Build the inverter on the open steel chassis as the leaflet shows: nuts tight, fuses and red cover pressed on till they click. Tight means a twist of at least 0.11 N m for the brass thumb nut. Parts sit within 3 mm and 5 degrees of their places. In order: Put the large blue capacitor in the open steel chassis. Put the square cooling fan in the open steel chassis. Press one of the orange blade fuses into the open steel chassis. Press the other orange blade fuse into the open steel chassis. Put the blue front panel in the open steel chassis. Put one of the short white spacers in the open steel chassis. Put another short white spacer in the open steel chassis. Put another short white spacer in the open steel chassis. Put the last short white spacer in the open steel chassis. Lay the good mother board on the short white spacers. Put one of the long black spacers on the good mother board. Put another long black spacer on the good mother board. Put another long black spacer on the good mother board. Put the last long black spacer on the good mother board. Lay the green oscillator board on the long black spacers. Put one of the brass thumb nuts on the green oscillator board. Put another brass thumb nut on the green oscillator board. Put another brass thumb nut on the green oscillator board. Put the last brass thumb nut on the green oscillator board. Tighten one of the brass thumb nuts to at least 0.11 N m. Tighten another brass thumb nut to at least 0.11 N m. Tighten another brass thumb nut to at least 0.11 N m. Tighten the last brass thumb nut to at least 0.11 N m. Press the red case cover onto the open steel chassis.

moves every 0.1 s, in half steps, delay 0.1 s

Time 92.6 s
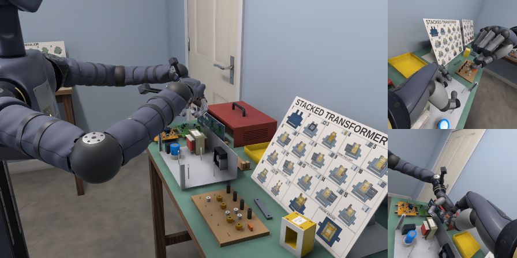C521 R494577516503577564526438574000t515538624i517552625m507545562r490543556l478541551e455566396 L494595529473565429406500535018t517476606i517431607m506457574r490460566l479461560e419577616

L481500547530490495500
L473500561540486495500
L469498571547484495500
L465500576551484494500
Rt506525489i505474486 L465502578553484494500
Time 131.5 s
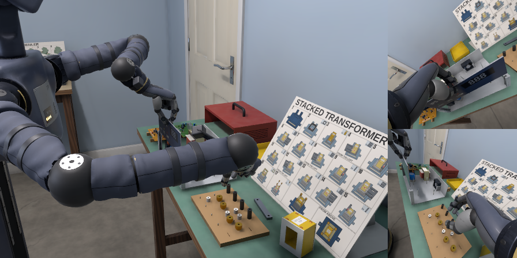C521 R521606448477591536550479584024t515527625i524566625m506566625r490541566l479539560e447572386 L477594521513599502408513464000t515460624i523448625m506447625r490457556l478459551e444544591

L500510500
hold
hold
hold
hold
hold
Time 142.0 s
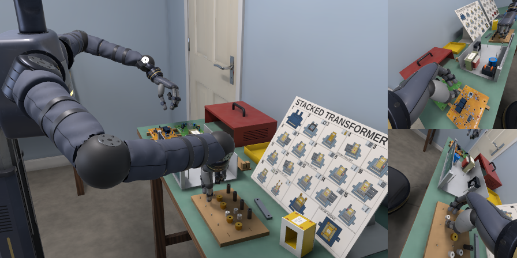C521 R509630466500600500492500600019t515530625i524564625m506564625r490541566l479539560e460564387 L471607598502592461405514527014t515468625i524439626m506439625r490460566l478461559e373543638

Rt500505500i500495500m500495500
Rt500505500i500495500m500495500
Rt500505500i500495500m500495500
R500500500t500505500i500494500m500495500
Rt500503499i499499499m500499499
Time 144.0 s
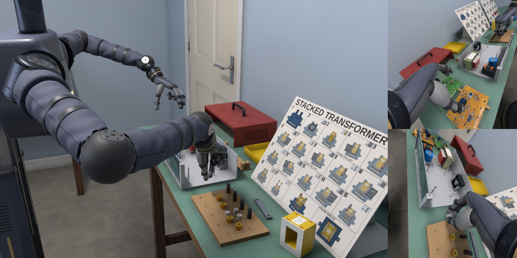C521 R508622481499600500539501592003t515538624i524556625m506556625r490541558l479541553e463562389 L471607598502592461405514527091t515506624i524400625m506400625r490460566l478461559e373543638

R495492563500558500500
R495494563500560500500
R497492563500560498500
R496494561500560498500
R496494561500558500500
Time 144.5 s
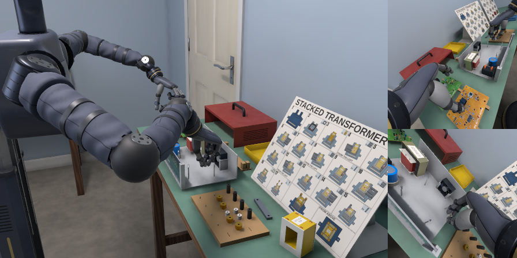C521 R507620498499600500582500557003t515538624i524556625m506556625r490542558l478542552e472571404 L471606598502592461405514527091t515506624i524400625m506400625r490460566l478461559e373543638

R495494563500558500500
R495496563498560500500e528524614
R494496560498558500500
R496494561498558500500
R495494563500558500500
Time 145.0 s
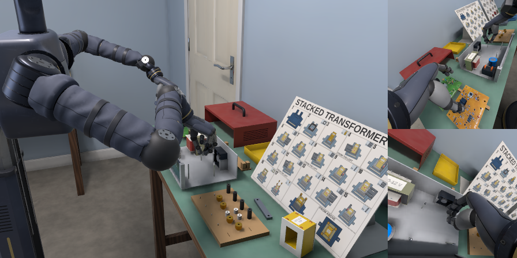C521 R505618515500600501600500505003t515538624i524556625m506556625r490542558l478542552e480579433 L471607598502592461405514527091t515506624i524400625m506400625r490460566l478461559e373543638

R494496560500556502500t502508498e501498615
R495496554498552501500e505474600
R497496547498544500500e503466583
R497504530500530498500e500476553
R498510516500516500500e499488529
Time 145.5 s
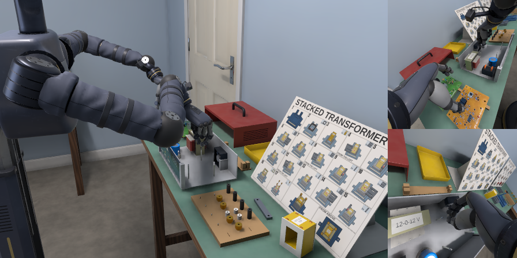C521 R504617531500600500590500456003t515538624i524556626m506556625r490542558l478542552e481577462 L471607598502592461405514527091t515506624i524400625m506400625r490460566l478461559e373543638

R499508504500506500500e499496512
R500502500
hold
L498500500
hold
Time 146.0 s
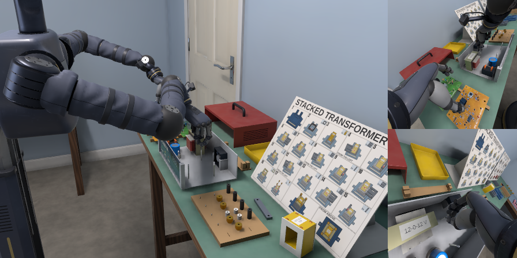C521 R504618533500600500586500449003t515538624i524556626m506556625r490542558l478542552e481575465 L471607598502592461405514527091t515506624i524400625m506400625r490460566l478461559e373543638

R500500500
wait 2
R498504501
R498510501e503492503
R498510501e506488501
R500508500e504490499
hold
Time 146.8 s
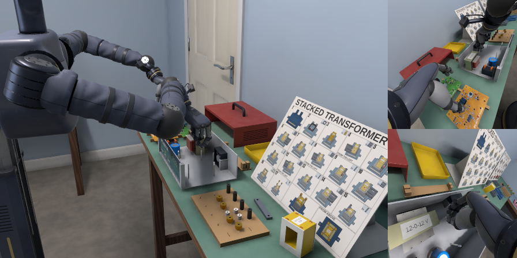C521 R504620533500600500586500449003t515538624i524556626m506556625r490542558l478542552e481574466 L471607598502592461405514527091t515506624i524400625m506400625r490460566l478461559e373543638

hold
hold
R500516500e502496500
R500534500e502494500
R500544500e498504501
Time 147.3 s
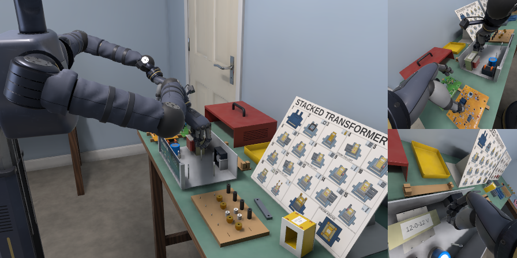C521 R504622533500600500586500449003t515538624i524556626m506556625r490542558l478542552e481573466 L471607598502592461405514527091t515506624i524400625m506400625r490460566l478461559e373543638

R500544500e494514501
R498536500e494516501
R500524500e496510501
R500514500
hold
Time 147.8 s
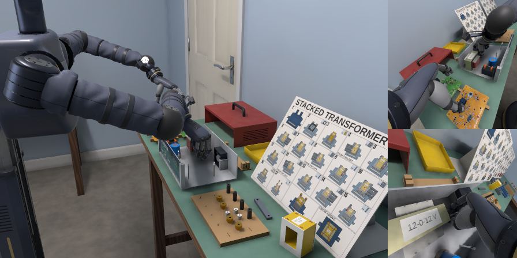C521 R504632533500600500586500449003t515538624i524556626m506556625r490542558l478542552e480576466 L471607598502592461405514527091t515506624i524400625m506400625r490460566l478461559e373543638

hold
hold
Rt501504499i499498499m500498499
R500500500500498500500t500499500i500499500m500499500
Rt500498500i500501500m500502500
R500500500500498500500t500497500i500503500m500503500
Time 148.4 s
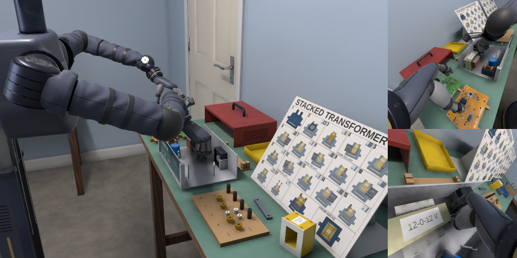C521 R504633533500600500587500450005t515537625i524557626m507556625r490542558l478542552e480576466 L471606598502592461405514527091t515506624i524400625m506400625r490460566l478461559e373543638

Rt500497500i500504500m500504500
Rt500496500i500505500m500505500r500500502l500500502
Ri500503500m500503500r500500503l500498504
Rr500499504l500499503
Rr500500504l501498503
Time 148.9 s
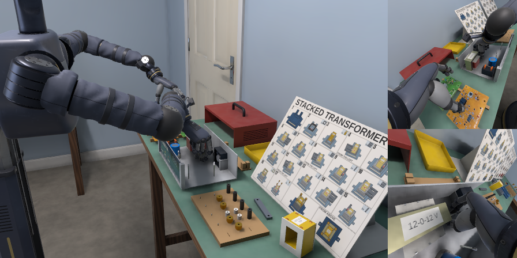C521 R504633533500600500587500451015t515532625i524562626m507562625r490542560l478540555e480576466 L471607598502592461405514527091t515506624i524400625m506400625r490460566l478461559e373543638

Rl501499503
R500500498r500500502l501499503
Rr500500502
hold
Rr500499501l500500501
Rr500499501
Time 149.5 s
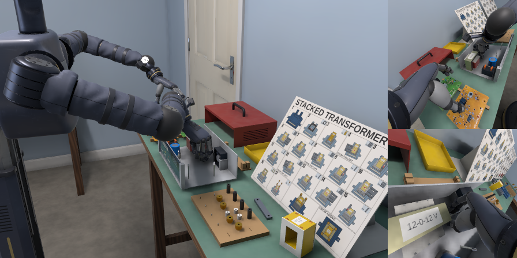C521 R504633533500600500587500451015t515532625i524562626m507562625r490541565l479539559e480576466 L471607598502592461405514527091t515506624i524400625m506400625r490460566l478461559e373543638

hold
R500486500t500495500i499504500m500504500
R500464498
R502438492500494500500
R504412482500482500500e529442464
R510420465500468500500e535426439
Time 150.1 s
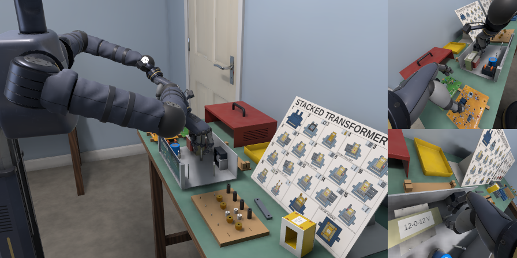C521 R504623532500600500589500454023t515527625i523566626m507566625r490540566l478539560e482573464 L471607598502592460405514527091t515506624i524400625m506400625r490460566l478461559e373543638

R515458448500452502500e528444410
R516488440500442502500e516466393
R517498438500440500500e503482384
R519498439500440500500e491492383
R517500438500440500500
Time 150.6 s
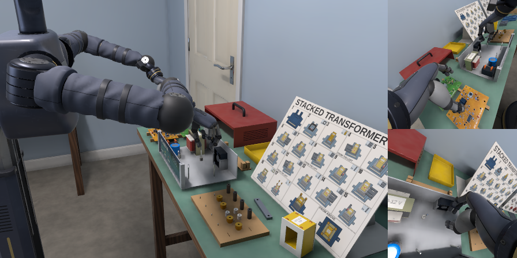C521 R508615518500600500600500502024t515527625i523566626m507566625r490540566l478539560e488560440 L471607598502592460405514527091t515506624i524400625m506400625r490460566l478461559e373543638

R517500438500442500500
R517500438500442502500
R519500439501440502500
R519500439502440500500e461474413
R517500436500440500500e464466428
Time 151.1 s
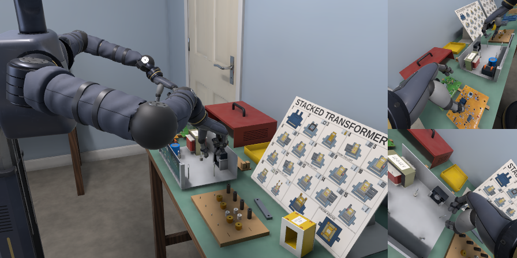C521 R513615501499600500583501556024t515527625i523566626m507566625r490540566l478539560e480556410 L471607598502592460405514527091t515506624i524400625m506400625r490460566l478461559e373543638

R519500439500440500500e465470438
R518500441502442500500e470478454
R518500443500444500500e475488465
R520500443500444500500
R520500443500444502500
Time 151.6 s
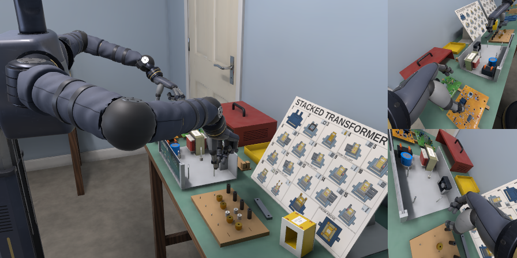C521 R517615484500600499542501591024t515527625i523566626m507566625r490540566l478539560e471549395 L471607598502592461405514527091t515506624i524400625m506400625r490460566l478461559e373543638

R516500442500442502500
R516500442500440500500
R516500440500440500500
R516500440500440500500
R516500440500438500500
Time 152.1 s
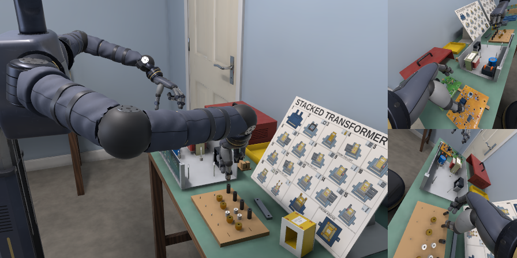C521 R522614467500600499488501599024t515527625i523566626m507566625r490540566l478539560e470553393 L471606598502592461405514527091t515506624i524400625m506400625r490460566l478461559e373544638

R518500441500438500500e525500533
R518510443500442500500
R514538452498452500500
R508562465498464500500
R505564481498480500500
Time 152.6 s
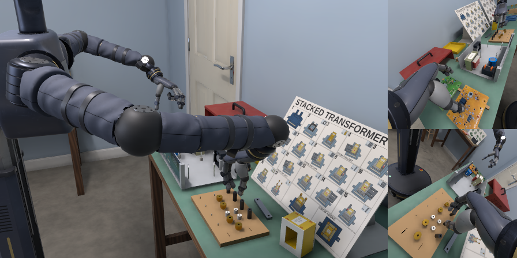C521 R526620453500600501441499581024t515527625i523566626m507566625r490540566l478539560e475555401 L471607598502592461405514527091t515506624i524400625m506400625r490460566l478461559e373543638

R501548494
R500524500
hold
R500500500498500500500
hold
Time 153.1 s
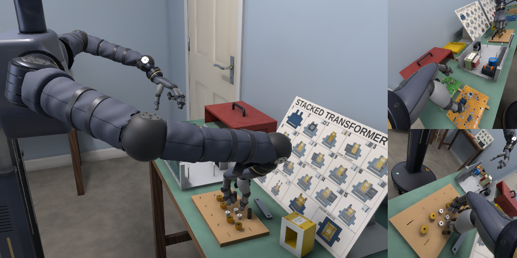C521 R527628451500600500437500577024t515527625i523566626m507566625r490540566l478539560e476560405 L471606598502592461405514527091t515506624i524400625m506400625r490460566l478461559e373543638

hold
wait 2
R500506500t500507500i500494500m500495500
R500514502
R500518502t500506500i500494500m500495500
R500516500t500505500i500494500m500495500
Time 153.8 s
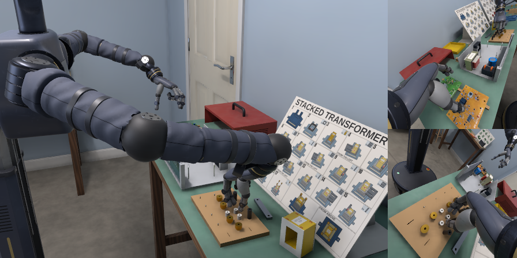C521 R527630451500600500437501577015t515532625i523562626m507562625r490540566l478539560e477561406 L471606598502592461405514527091t515506624i524400625m506400625r490460566l478461559e373543638

R500510500t500505500i500494500m500495500
Rt500505500i500493500m500495500
Rt500501500i500496500m500494500
Rt500504498i500497498m500498499
Rt501510497i499496498m499498498r500500498l500500498
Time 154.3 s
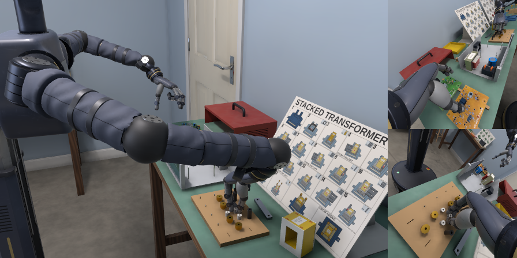C521 R527632452500600500436500577004t515536625i524555627m507556626r490540566l478539560e477562407 L471606598502592461405514527091t515506624i524400625m506400625r490460566l478461559e373543638

Rt501510497i499498498r500500497l501500497
Rt501508498i499497499
Rt501506498r500500497l501501497
R500498500i499495499r500500497
R500488500
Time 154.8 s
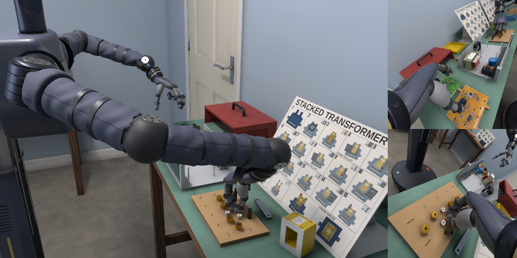C521 R527632452500600500436500577003t515538624i524555626m506557625r490540562l479539556e477562407 L471606598502592461405514527091t515506624i524400625m506400625r490460566l478461559e373543638

R500476500t501507498i499495498m500497498r500501498l500501498
R498464500500502500500r500501498e499478487
R497458503500508500500l500501498e496476483
R497466514500522500500m500497499r500501498e489484477
R494482525500536500500e484490472
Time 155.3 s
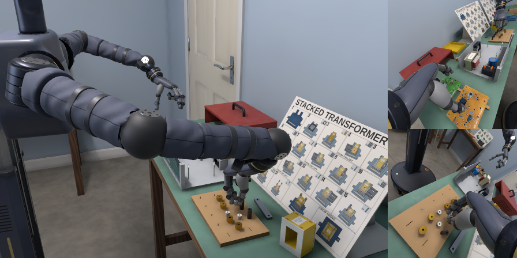C521 R527625452500600500439501579003t515538624i524554626m506556625r490541559l479541553e476558404 L471607598502592461405514527091t515506624i524400625m506400625r490460566l478461559e373543638

R493490531502548500500
R492494535502554500500
R489496536500556500500
R491494537500556500500
R491494537502558500500
